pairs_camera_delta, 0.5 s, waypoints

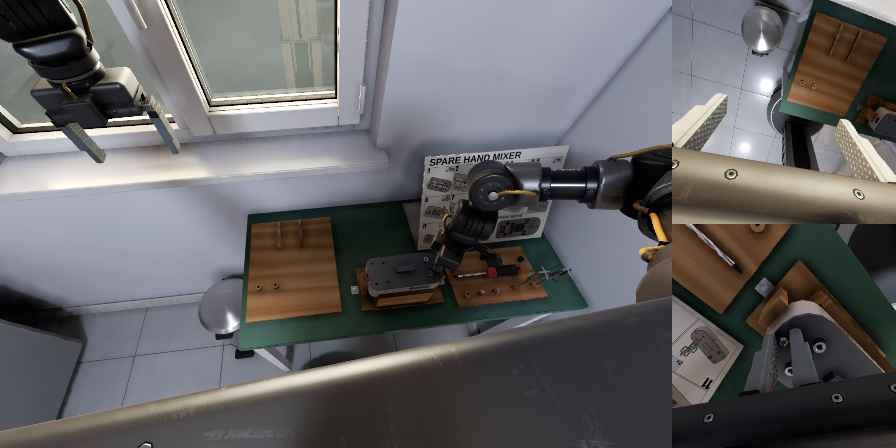R 274 106 733, 0 55 84, -45 75 -49, 14. L -334 -124 463, 0 55 84, 98 -15 10, 110. Base. Camera 800, 0 -55 -84

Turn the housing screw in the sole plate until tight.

R: position x=+0 y=+0 z=-1 rotation rx=+0.4 ry=-37.7 rz=-57.6 | L: position x=+0 y=+0 z=+0 | base forward=+0 left=+0 turn_left=+0.0
